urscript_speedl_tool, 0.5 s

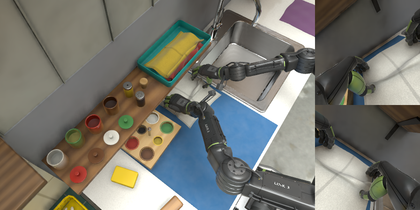R 210 1015 685, -24 97 6, -77 -22 60, 52, tips 15 13 124, 21 80 125, 4 81 125, -13 81 121, -28 83 110. L 91 1015 549, -12 97 21, 77 22 -60, 51, tips 15 -15 124, 21 -80 125, 4 -80 125, -13 -81 122, -28 -83 109. Base. Camera 1038, 0 88 48, 100 0 0

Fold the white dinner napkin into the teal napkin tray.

speedl(in_tool([0.000, 0.000, 0.000, 0.00, 0.00, 0.00]), a=5) # right
rq_move(104) # right
set_thumb([0.000, 0.000, 0.000]) # right
set_index([0.000, 0.000, 0.000]) # right
set_middle([0.000, 0.000, 0.000]) # right
set_ring([0.000, 0.000, 0.000]) # right
set_little([0.000, 0.000, 0.000]) # right
speedl(in_tool([0.000, -0.008, 0.001, 0.00, 0.00, 0.00]), a=5) # left
rq_move(122) # left
set_thumb([0.000, 0.002, 0.000]) # left
set_index([0.000, 0.000, 0.000]) # left
set_middle([0.000, 0.000, 0.000]) # left
set_ring([0.000, 0.000, 0.000]) # left
set_little([0.000, 0.000, 0.000]) # left
set_base([0.000, 0.000, 0.000])
